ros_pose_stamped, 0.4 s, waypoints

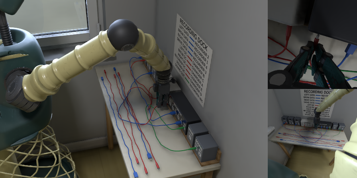R 739 -217 822, 0 0 -100, -13 -99 0, 8. Base. Camera 76 -1419 1904, 31 75 -59, 92 -38 0
pose: {position: {x: 0.7388, y: -0.2167, z: 0.8217}, orientation: {x: 0.998, y: -0.067, z: 0.000, w: 0.000}}
gripper: {position: 0.0084}
base: {forward: 0.0000, left: 0.0000, turn_left: 0.000}

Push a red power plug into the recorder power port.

pose: {position: {x: 0.7493, y: -0.2174, z: 0.8218}, orientation: {x: 0.998, y: -0.067, z: 0.002, w: 0.001}}
gripper: {position: 0.0004}
base: {forward: 0.0001, left: 0.0000, turn_left: 0.000}
